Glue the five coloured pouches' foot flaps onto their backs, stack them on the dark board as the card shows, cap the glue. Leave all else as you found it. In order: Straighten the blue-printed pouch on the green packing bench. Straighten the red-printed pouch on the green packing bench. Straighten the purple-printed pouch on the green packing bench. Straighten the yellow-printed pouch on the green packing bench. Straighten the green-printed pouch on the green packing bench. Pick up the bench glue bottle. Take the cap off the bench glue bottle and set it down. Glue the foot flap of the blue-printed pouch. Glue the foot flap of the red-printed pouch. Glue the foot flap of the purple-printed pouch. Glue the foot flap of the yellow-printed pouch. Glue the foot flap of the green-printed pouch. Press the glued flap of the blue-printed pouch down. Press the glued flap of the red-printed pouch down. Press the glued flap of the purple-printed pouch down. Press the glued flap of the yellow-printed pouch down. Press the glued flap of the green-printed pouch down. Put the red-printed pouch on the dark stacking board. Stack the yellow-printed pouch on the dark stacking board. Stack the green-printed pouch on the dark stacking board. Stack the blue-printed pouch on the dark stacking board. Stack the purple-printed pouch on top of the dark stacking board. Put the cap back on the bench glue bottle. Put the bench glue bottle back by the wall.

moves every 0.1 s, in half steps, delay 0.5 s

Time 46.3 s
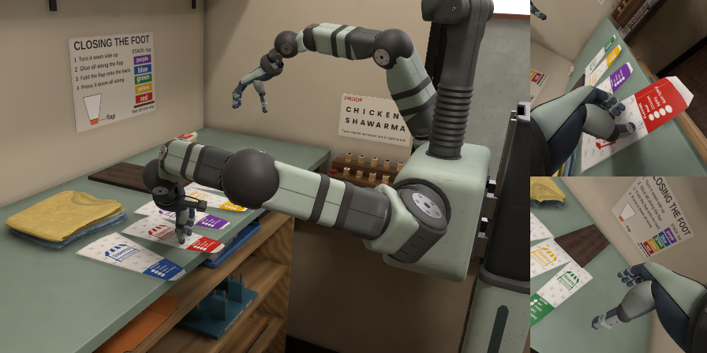C520 R491573587499600500409500541079t513494604i518586605m503586605r490586602e574526540 L461628496500600501486501401026t514479604i517441605m503441605r490441602e501564422

L504454500500516500500t502499500
L504482502t502499500
hold
hold
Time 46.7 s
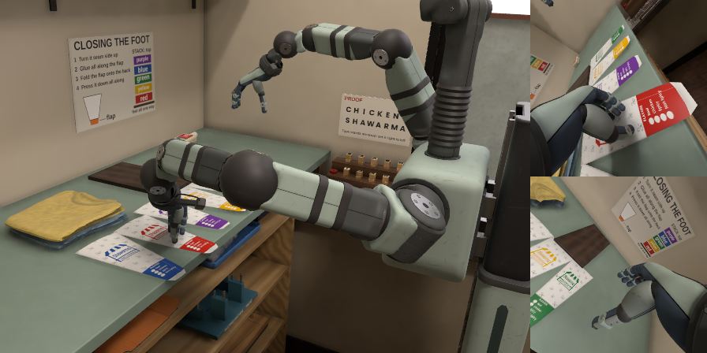C520 R491573587500600500409500541079t513494604i518586605m503586605r490586602e574526540 L459627496500600501493501400027t511481604i517441605m503441605r490441602e501564421

B500499500
B500491500
B500476500
B499461500
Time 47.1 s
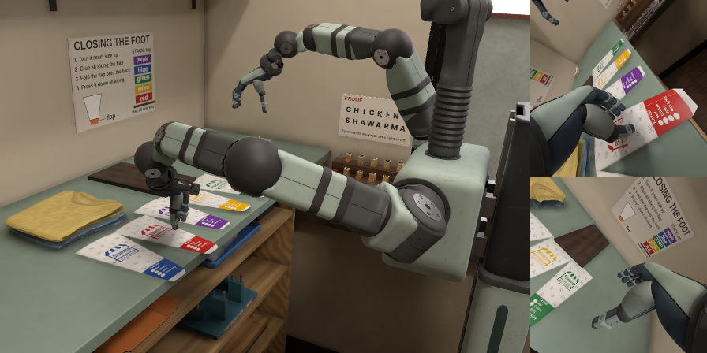C520 R491573587500600500409500541079t513494604i518586605m503586605r490586602e574526540 L459620496501600501483501401026t512480604i517441605m503441605r490441602e502560424

B499453500
B499455500
L500498496 B500466500
B500483500
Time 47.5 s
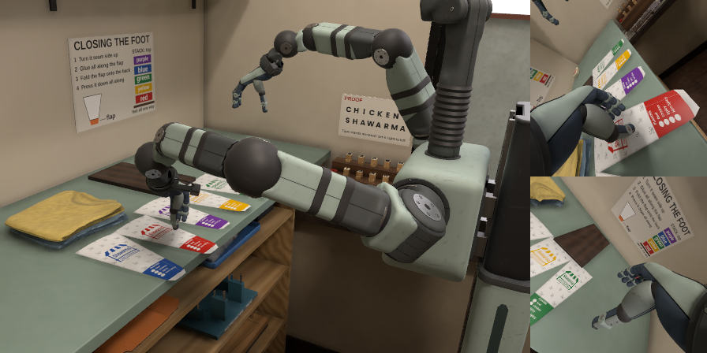C520 R491573588500600501409500541079t513494604i518586605m503586605r490586602e574526541 L459620497501600502484502401026t512480604i517441605m503441605r490441602e503560425

hold
hold
hold
hold
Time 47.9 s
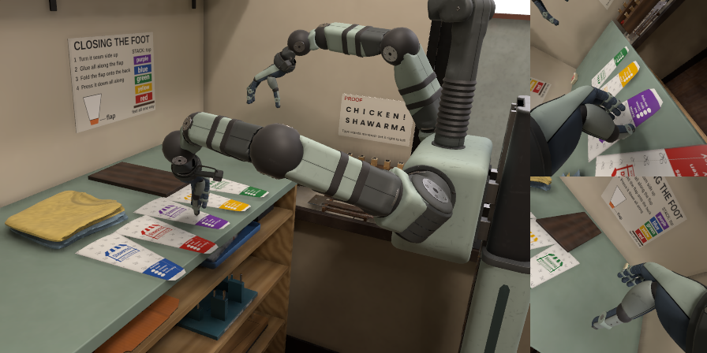C520 R501573608499600499409500541079t513494604i518586605m503586605r490586602e582525558 L469619517500600501483501401026t512480604i517441605m503441605r490441602e510559442

hold
hold
hold
L491514513
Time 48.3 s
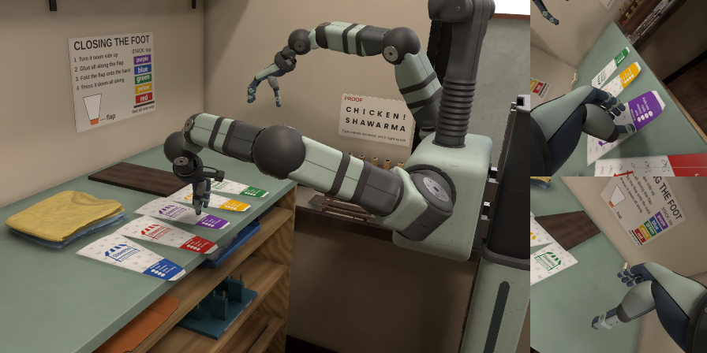C520 R500573608500600500409500541079t513494604i518586605m503586605r490586602e584526561 L468620516501600502484502401026t512480604i517441605m503441605r490441602e512560445

L477528528
L473534536
L475532534
L488526519
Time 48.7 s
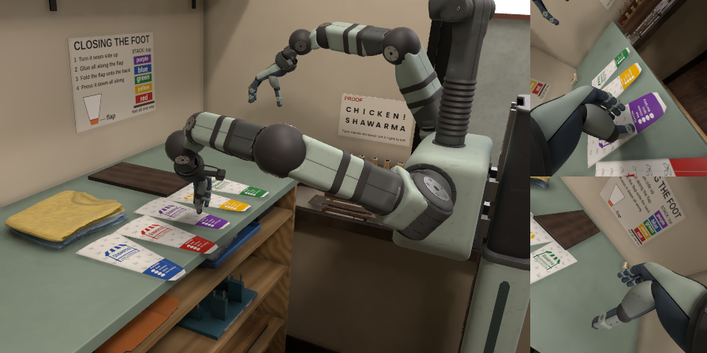C520 R501573609500600500409500541079t513494604i518586605m503586605r490586602e584526561 L469620518501600501484501401026t512480604i517441605m503441605r490441602e512560446

L502520504
L519510492
L534506483
L542506480
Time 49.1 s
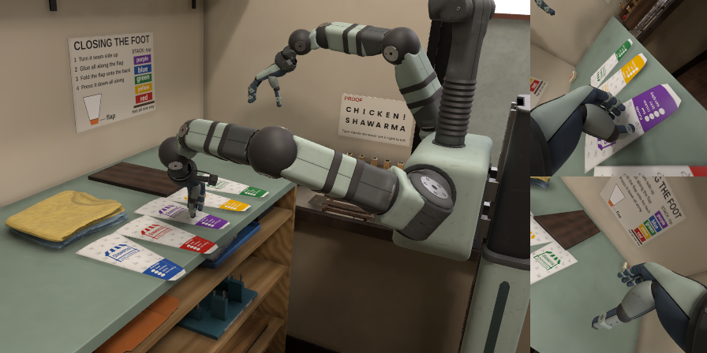C520 R501573609500600500409500541079t513494604i518586605m503586605r490586602e584526561 L464626523501600501484501401026t512480604i517441605m503441605r490441602e509562452

L544506480t503501501
L544506480500500500500
L544508480t504501501i501500500
L546508478t505502501
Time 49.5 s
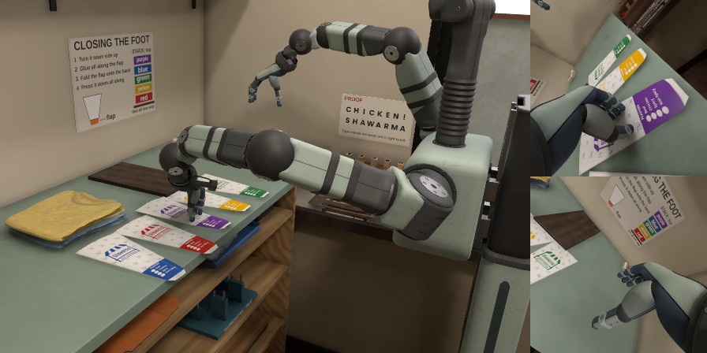C520 R501573609499600500409499541079t513494604i518586605m503586605r490586602e584525561 L465628524500600502484502401026t510480604i517441605m503441605r490441602e508564454

L542508480
L528508484t506503501e504510478
Lt506504501i499500500e499512492
L506508497
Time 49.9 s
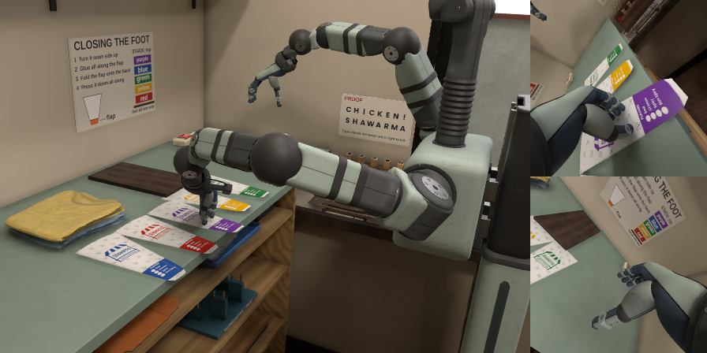C520 R501573609500600500409500541079t513494604i518586605m503586605r490586602e584526561 L473628520499600502484502401025t510479604i517441605m503441605r490441602e511563445

Lt505505501
Lt505505501
L504500498500498498500
L504492496502496498500t505505501
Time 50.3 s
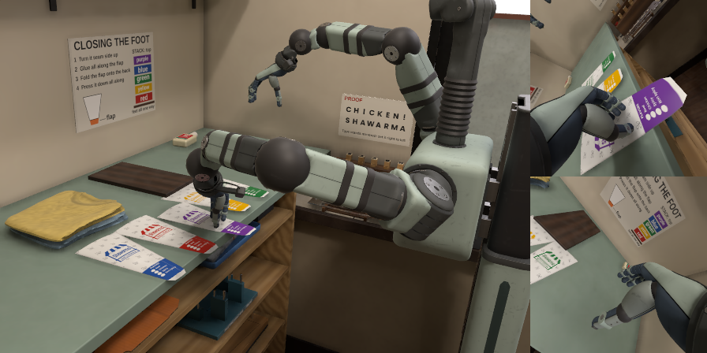C520 R501573609500600500409500541079t513494604i518586605m503586605r490586602e584526561 L479628517499600502483502401025t511478604i518441605m503441605r490441602e513563438

L509480487514498497500
L517470473528498497500t499500500
L521476466537496495500t496498499
L523488466537496495500t496497499
L525498468537496495500
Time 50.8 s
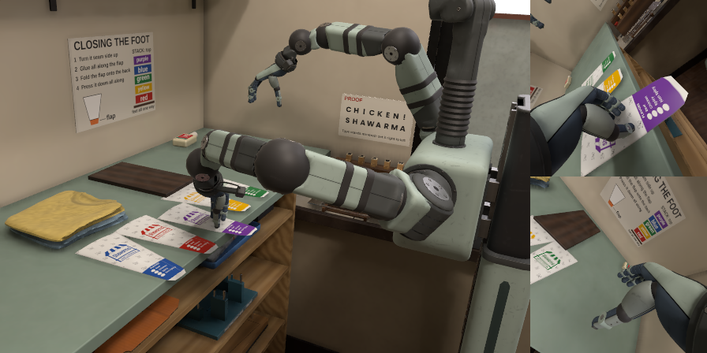C520 R501573609500600500409500541079t513494604i518586605m503586605r490586602e584526561 L479628517500600502484502401026t514480605i517441605m503441605r490441602e513564438

L525500472536496497500
L525502472534494497500
L523502474535494495500
L520506478537496495500
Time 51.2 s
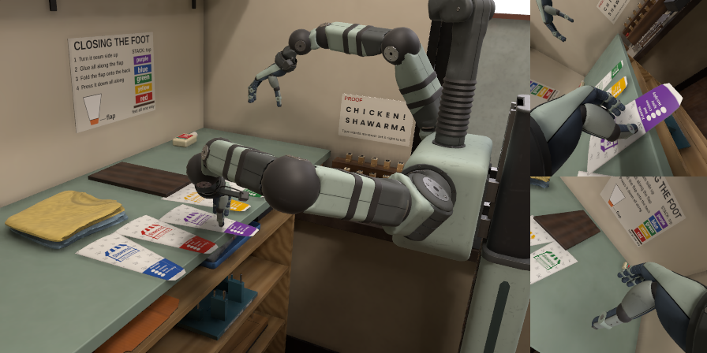C520 R501573609500600500409500541079t513494604i518586605m503586605r490586602e584526561 L482624513502598519487519403029t515482605i517441605m503441605r490441602e517569425

L518512482536498497500i500501500
L513516487536498497500
L509520491536498497500r500501500
L507522495536500497500t500499500m500501500
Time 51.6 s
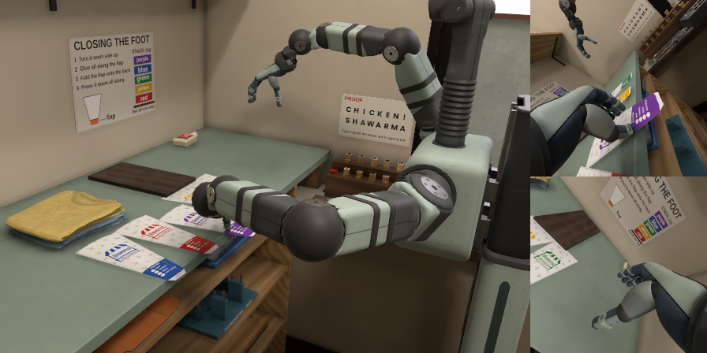C520 R501573609500600500409500541079t513494604i518586605m503586605r490586602e584526562 L487623507503589545491545411027t513480604i517441605m503441605r490441602e526580411

L506522499536500497500
L509522507534500499500
L515518515528500499500
L518510526516500499500
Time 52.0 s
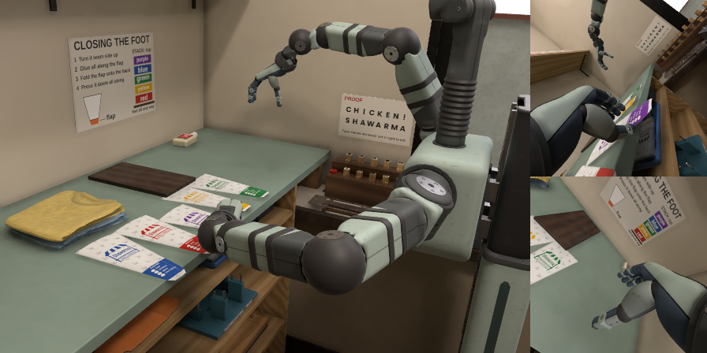C520 R501573609500600500409500541079t513494604i518586605m503586605r490586602e584526562 L490625504504574567495568427026t513480604i517442605m503441605r490441602e533588404

L517502532506500501500
L512496523
hold
hold
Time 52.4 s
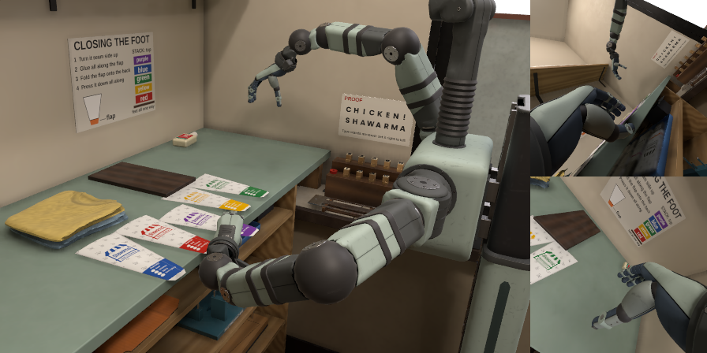C520 R501573609500600500409500541079t513494604i518586605m503586605r490586602e584526562 L492629504505553584497585447025t513480604i517442605m503442605r490441602e529593407

Lt500499500i500502500m500502500r500502500
Lt500496500i500505500m500505500r500505500
Li500506500m500505500
Lt500496500i500506500m500505500r500505500
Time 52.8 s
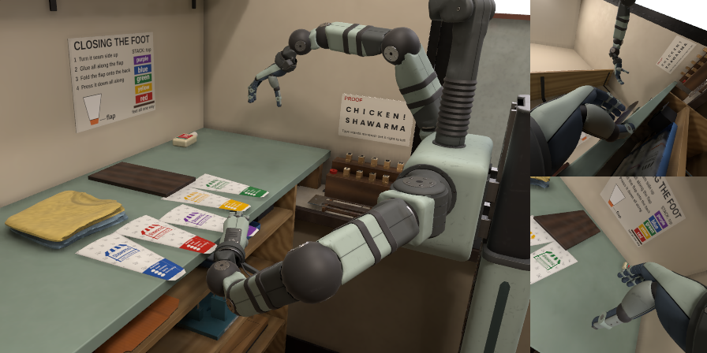C520 R501573609500600500409500541079t513494604i518586605m503586605r490586602e584526562 L494630509506547588497588453025t513479604i517442605m503442605r490442602e525595411

Lt500496500i500506500m500505500r500505500
Lt500496500i500505500m500505500r500505500
Lt500496500m500504500r500504500
Lt500496500r500503500
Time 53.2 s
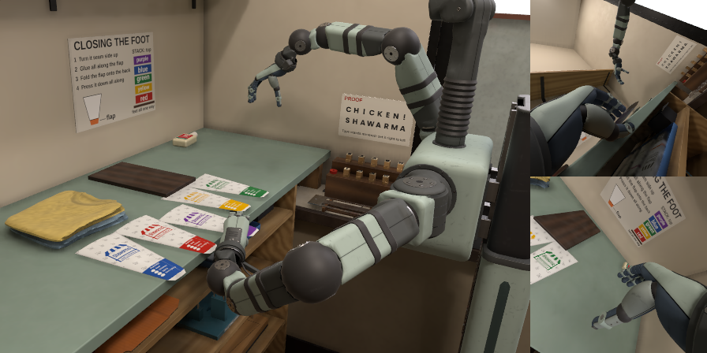C520 R501573609500600500409500541079t513494604i518586605m503586605r490586602e584526562 L494630509506547588497588453020t513477604i517445606m503445605r490445602e525595411

Lt500499500i500502500r500503500
Lt500495498i500505498m500502499r500506500
Lt500495498m500503499r500507500
Li500504499
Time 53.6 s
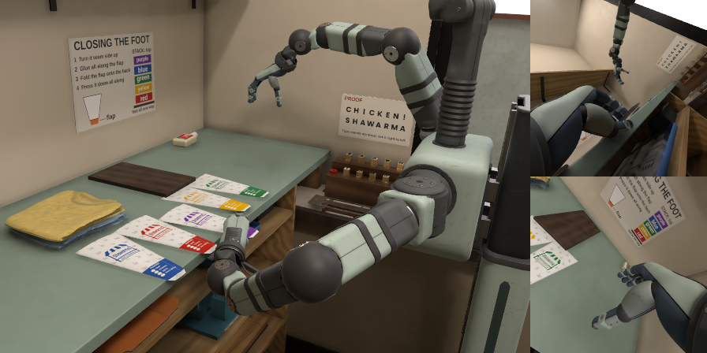C520 R501573609500600500409500541079t513494604i518586605m503586605r490586602e584526562 L494630509506547588497588453009t513473604i517452606m503451605r490450602e525595411

Lm500501500
hold
hold
L502492500498500502500
